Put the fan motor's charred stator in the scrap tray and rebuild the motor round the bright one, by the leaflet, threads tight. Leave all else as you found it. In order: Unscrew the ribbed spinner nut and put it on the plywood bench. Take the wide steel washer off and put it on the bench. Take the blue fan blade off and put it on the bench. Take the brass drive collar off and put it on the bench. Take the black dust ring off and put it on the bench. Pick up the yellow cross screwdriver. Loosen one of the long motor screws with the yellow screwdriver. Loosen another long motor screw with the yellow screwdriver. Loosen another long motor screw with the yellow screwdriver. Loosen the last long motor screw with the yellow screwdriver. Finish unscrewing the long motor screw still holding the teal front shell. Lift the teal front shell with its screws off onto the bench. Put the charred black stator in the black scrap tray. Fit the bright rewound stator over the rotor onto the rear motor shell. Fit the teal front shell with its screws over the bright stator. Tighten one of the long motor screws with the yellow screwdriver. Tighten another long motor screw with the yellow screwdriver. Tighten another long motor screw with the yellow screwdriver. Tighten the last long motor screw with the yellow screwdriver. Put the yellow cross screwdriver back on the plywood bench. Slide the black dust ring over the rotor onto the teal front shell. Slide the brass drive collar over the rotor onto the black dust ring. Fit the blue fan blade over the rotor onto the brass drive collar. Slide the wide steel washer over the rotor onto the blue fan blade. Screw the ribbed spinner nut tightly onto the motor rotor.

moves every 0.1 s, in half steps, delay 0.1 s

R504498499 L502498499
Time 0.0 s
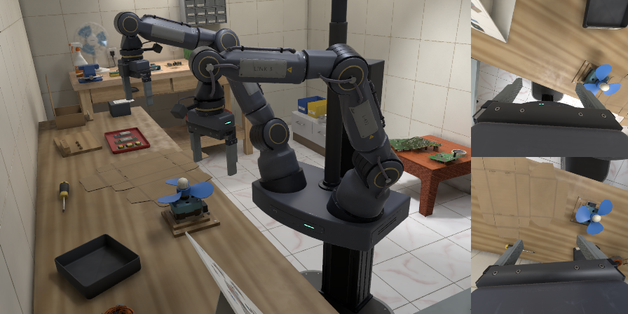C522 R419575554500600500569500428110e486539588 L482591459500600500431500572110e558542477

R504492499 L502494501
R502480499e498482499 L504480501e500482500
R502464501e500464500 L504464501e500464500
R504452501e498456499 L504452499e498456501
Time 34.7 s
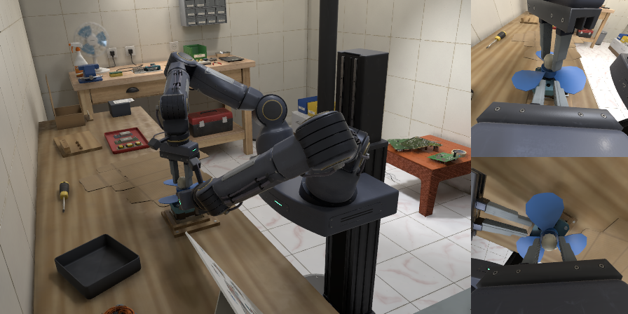C522 R454628514500600500427500569038e451553591 L459631503461541583591500542016e538564422

R502498501500612500500
R500498500500614500500
R500498500500614500500e518472491
R502498501500616500500
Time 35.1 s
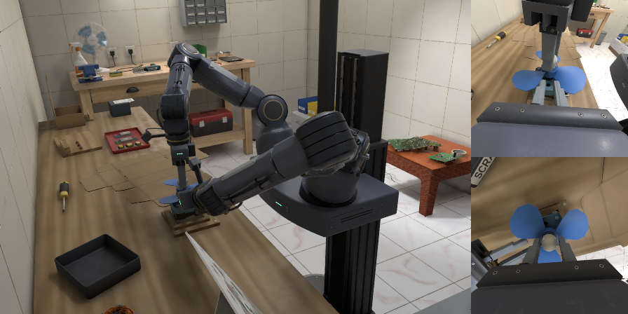C522 R454628514500600500503500600038e455547589 L459631503461541583591500542016e538564422

R502498501500614500500
R502498501500612500500e518474489
R501498502500612500500
R501498502500614500500
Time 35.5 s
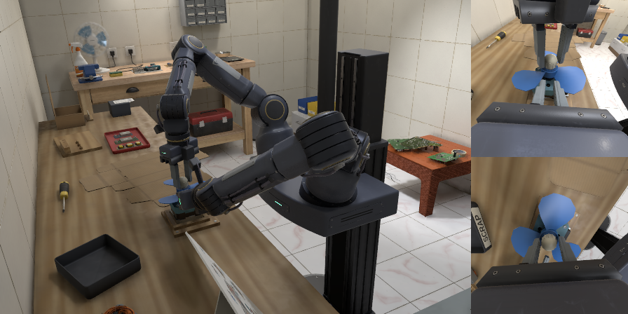C522 R454628514500600500577500563038e459541587 L459631503461541583591500542016e538564422

R502498501500612500500
R502498501498608501462e518482491
R501498502498566501500
R501498502500526500500
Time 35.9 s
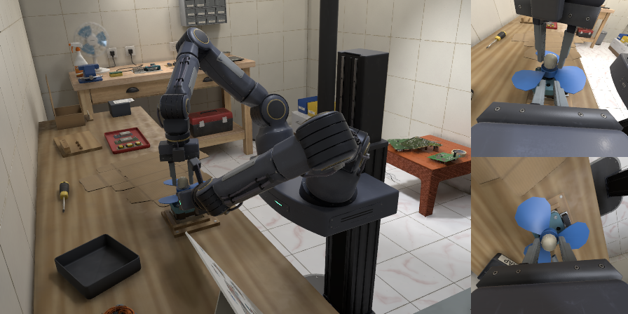C522 R454627514500600500600500498031e463537585 L459632502461541583591500542016e538564422

hold
hold
hold
R502500501500452500500
R502500501500406500500
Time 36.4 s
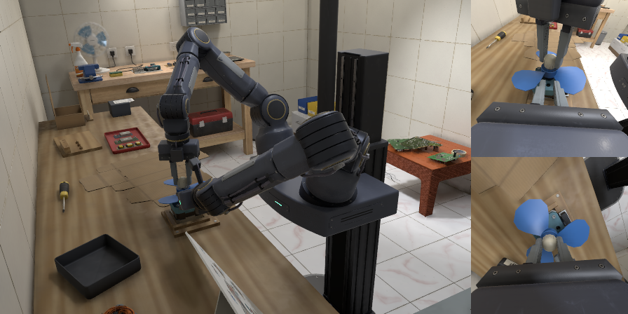C522 R454627514500600500600500501029e463537585 L459631503461541583591500542016e538564422

R501500502500388500500
R501500502500386500500e474530511
R502500501500388500500
R503500503500388500500
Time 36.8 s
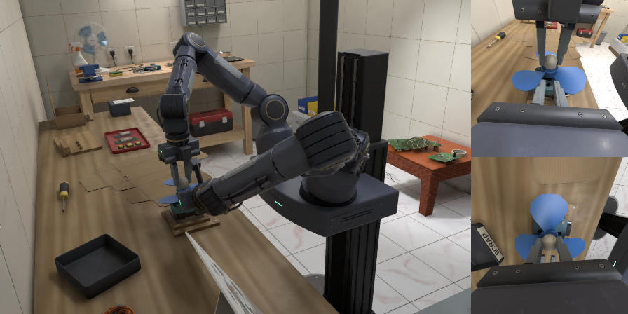C522 R454627514500600500567500574029e458543588 L459631502461541583591500542016e538564422

R503500503500384500500e475534508
R502500501502384501500
R502500501502384501500
R501500504502386499500e477536506
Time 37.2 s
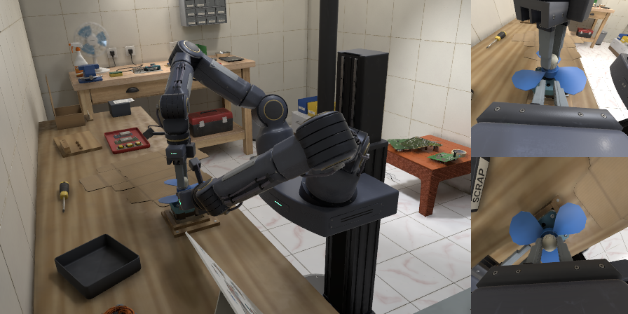C522 R454627514500600500489500599029e454549590 L459632502461541583591500542016e538564422

R501500504500386500500
R501500504500384500500
R503500503502384499500e480534501
R501500504502394499500
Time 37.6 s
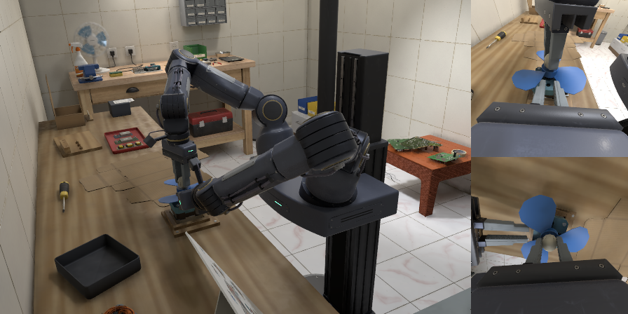C522 R454627514500600500418500557029e449556591 L459631502461541583591500542016e538564422

R501500504500432500500
hold
hold
R501500502502500501500
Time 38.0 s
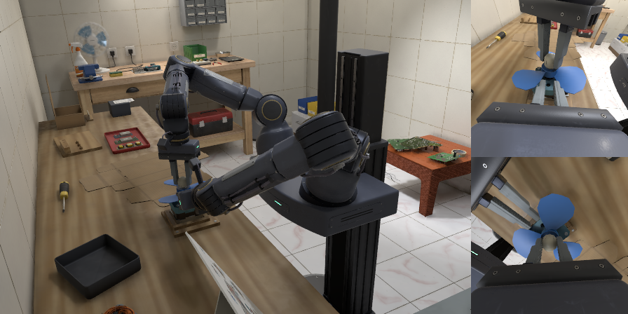C522 R454627514500600499402500520029e448558592 L459631502461541583591500542016e538564422

hold
R501500504
R501500504
R501496504
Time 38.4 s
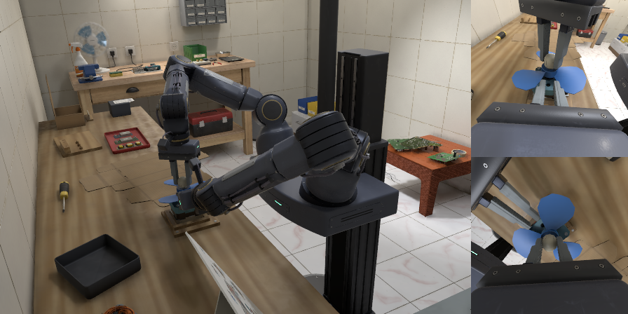C522 R454627514500600500402500520029e448558591 L459632502461541583591500542016e538564422

R501492504
hold
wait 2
R501492502500500500510
hold
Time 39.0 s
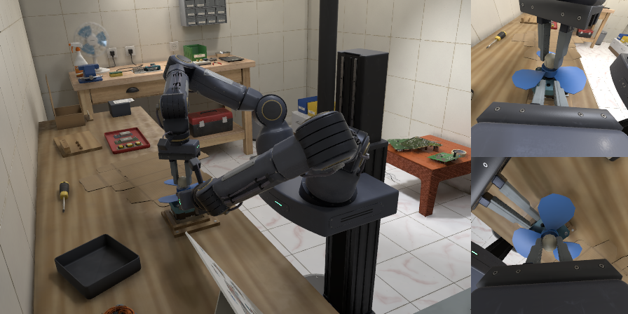C522 R454627514500600500402500520029e448558592 L459631502461541583591500542016e538564422

hold
hold
hold
hold
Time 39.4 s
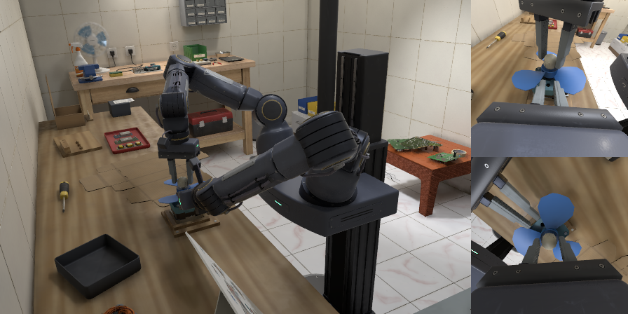C522 R454626514500600500402500520039e448558592 L459631503461541583591500542016e538564422

R502500501500528500500
R502500501500574500500e509484496
R502498501500604500500
R502500499500614500500e515472494
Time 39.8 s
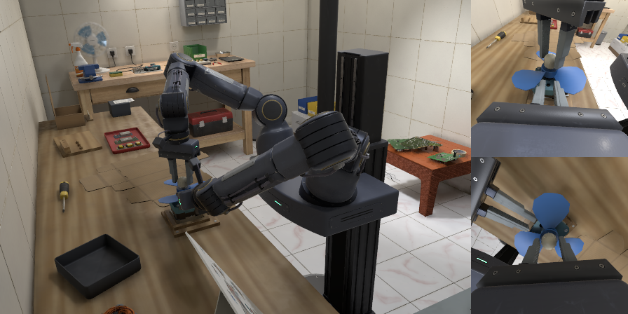C522 R454627514500600500410500544039e449556591 L459632503461541583591500542016e538564422

R502500499500616500500
R501500502500618500500
R501500502500618500500e519472493
R502500501500618500500
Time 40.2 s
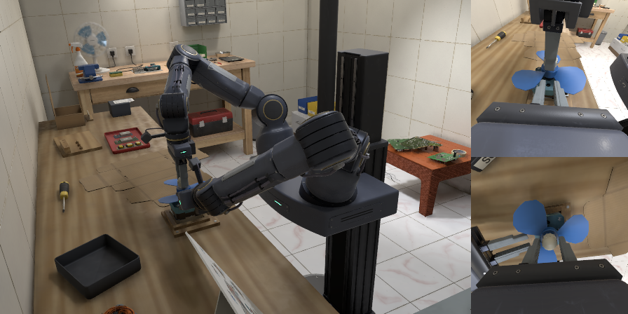C522 R454627514500600500485500599039e454547589 L459632503461541583591500542016e538564422

R502500501500618500500
R502500501500614500500e518474491
R501500502500616500500
R501500502500618500500
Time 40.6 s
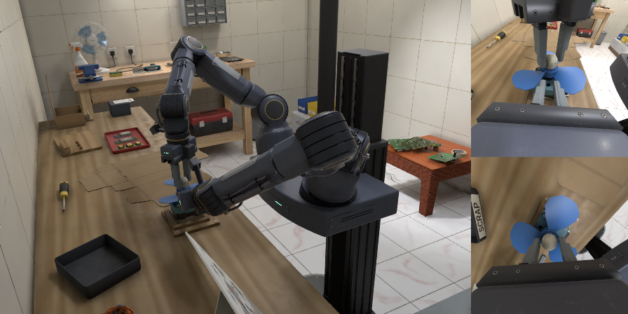C522 R454627514500600500567500575039e459541587 L459631503461541583591500542016e538564422

R502498499500590500461
R502498501500544500500
hold
R501500502
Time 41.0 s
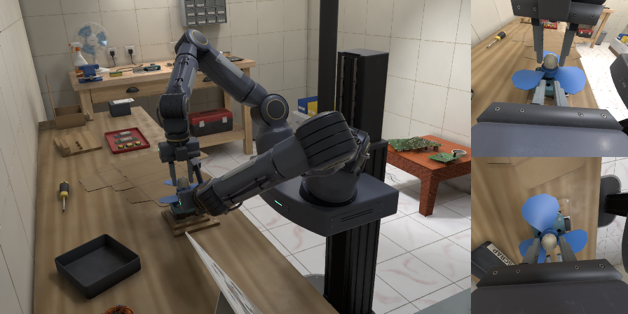C522 R454627514500600500595500531039e462538586 L459632502461541583591500542016e538564422

hold
hold
hold
hold
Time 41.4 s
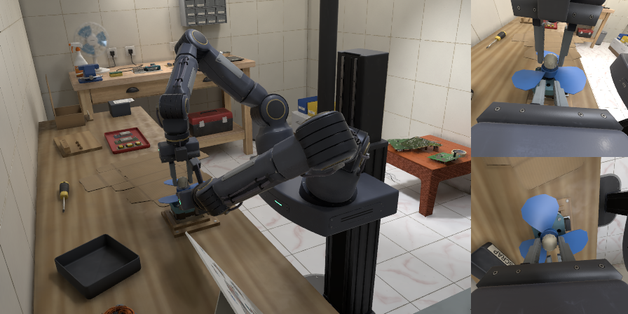C522 R454627514500600500595499531029e462538586 L459631502461541583591500542016e538564422

hold
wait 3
R502500501500452500500e486516508
R502500501500404500500
R501500502500386500500
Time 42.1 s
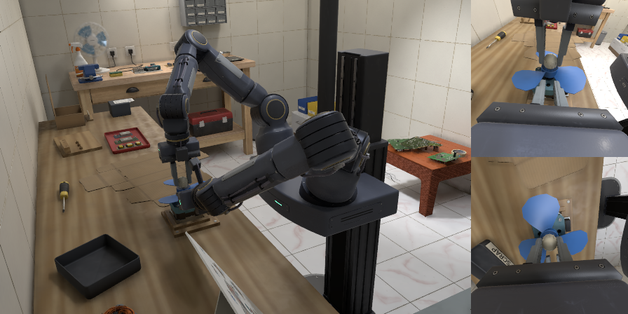C522 R454627514500600501585500553029e459541587 L459632502461541583591500542016e538564422

R502500501500384500500e474532513
R502500501500382500500
R502500501500380500500
R501500502500382500500
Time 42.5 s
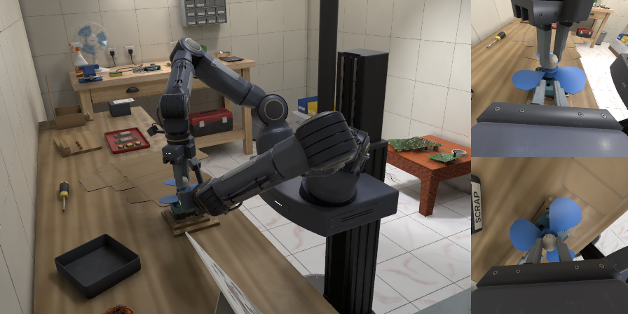C522 R454627514500600500515500599029e455547589 L459632502461541583591500542016e538564422

R502500501500382500500e475538508
R502500501500380500500
R502500501500380500500
R503500503502382499500e481536505
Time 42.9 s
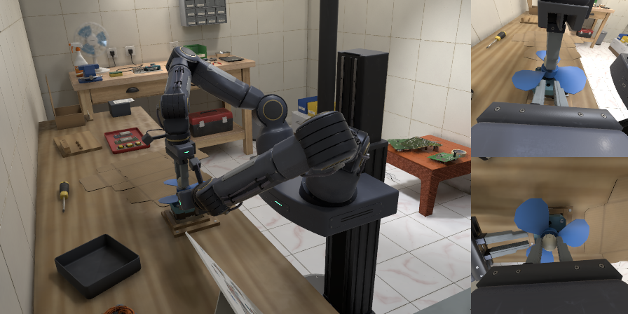C522 R454627514500600500433500574029e450554591 L459631502461541583591500542016e538564422

R501500504502390499500
R501500504502430499500
R501500504500476500500
hold
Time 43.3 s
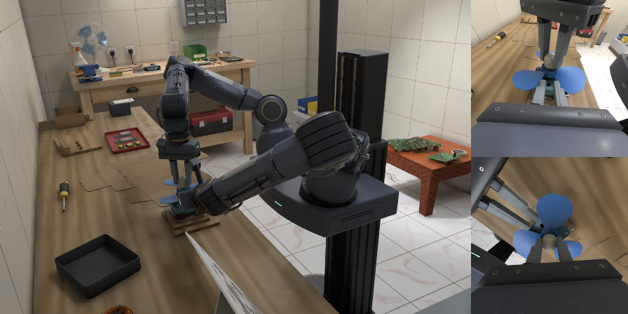C522 R454627514500600500402500521029e448558592 L459631502461541583591500542016e538564422

hold
R502496501
R502492501
R501492502
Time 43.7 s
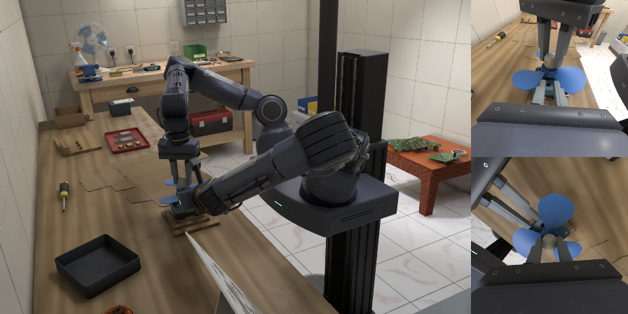C522 R454627514500600500402500520029e448558592 L459632502461541583591500542016e538564422

hold
hold
R502490501 L505498488
R502478501 L514498474
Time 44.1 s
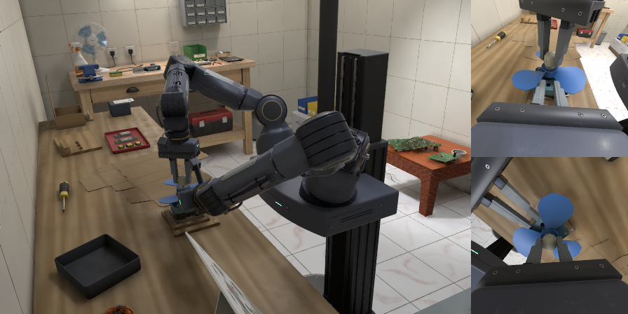C522 R454626514500600500402500520029e449557592 L459631502461541583591500542016e539563422

R502464501 L525500452
R500458500500502500500 L533500436
R488470501500512500500 L541496427
R473488501500524500500 L551494427498498499540
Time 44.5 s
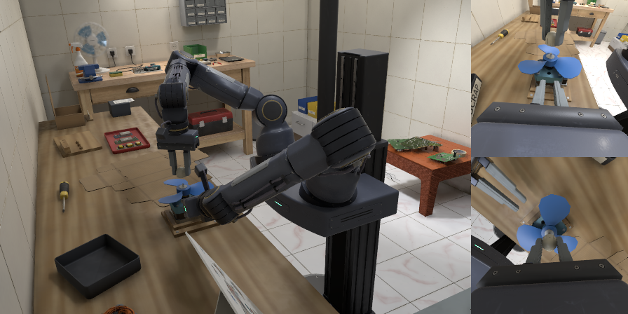C522 R453619514500600500403500524029e451554592 L466631489461541583591500542016e549561420

R447498501500546500500e495506495 L564490430493494496540e568450514
R426502501500566500500e494510491 L572486436488490495540
R414510502500578500500e493510487 L577482439488490493540
R409518499500584500500e491514482 L582482435488490493540
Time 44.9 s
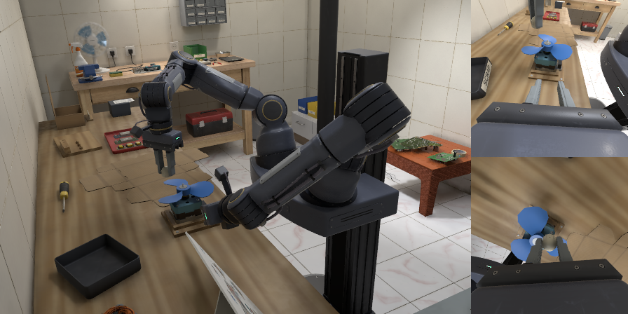C522 R438619514501600500423500564029e450555591 L481629474458548577588500548047e565549425

R409526499501584502500e490518478 L582482435488490493540
R414536502501584502500e488524476 L580484436488490493540
R420548502499586502500 L582482435488490493534
R430558500499582502500 L581482438488490493500
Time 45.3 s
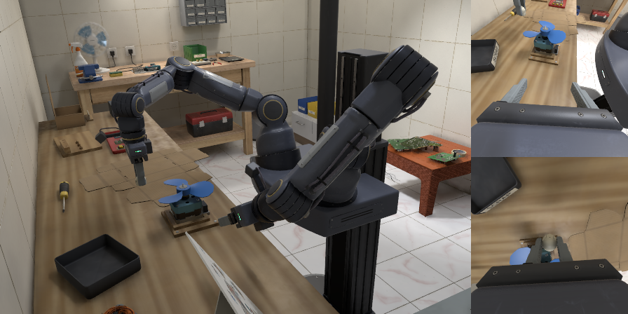C522 R419627513501600500475500597029e447560586 L498625459455557568583500555105e577536437

R434568501501582502500 L584482435487490491500
R442572500500578500500 L582484433489490490500
R457576501498560501500 L582484433489490490500
R473578501499538502500e484548488 L584482433489490490500
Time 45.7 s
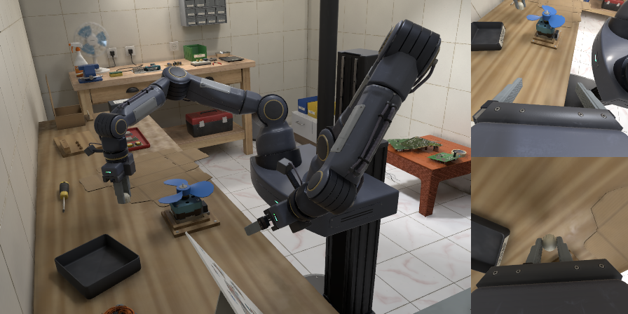C522 R407643513501600500530500595029e444568580 L516622445454566559579500562110e582527449

R490572501501518502500 L580482436488490493500
R497564503 L582482435489490490500
R501544502 L579484438491490490500
R502528501 L572484444492492492500
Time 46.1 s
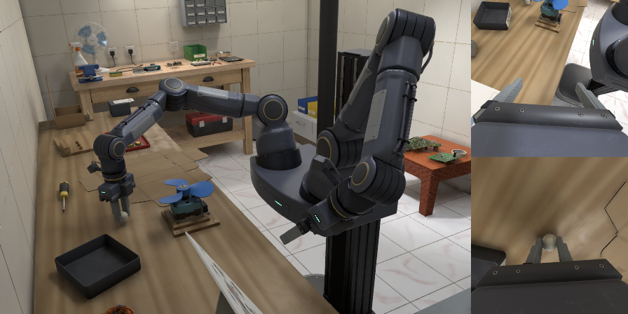C522 R405656513500600501538499593029e442575579 L531618433454572551574500567110e582523455

L554488459492494494500
R502502501 L535494474495496495500
L516498490
L504498499
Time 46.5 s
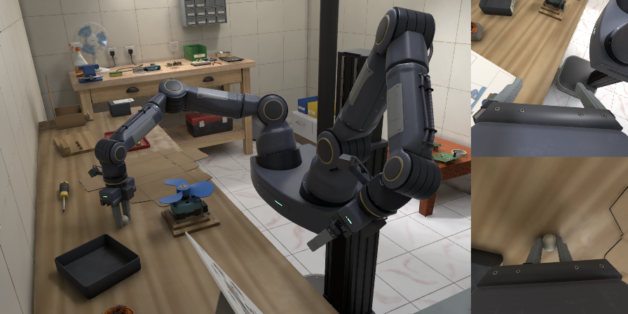C522 R405657513500600500537500593029e442576578 L542616424455576546571500570110e583522457

hold
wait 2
R502504501500500500515
hold
hold
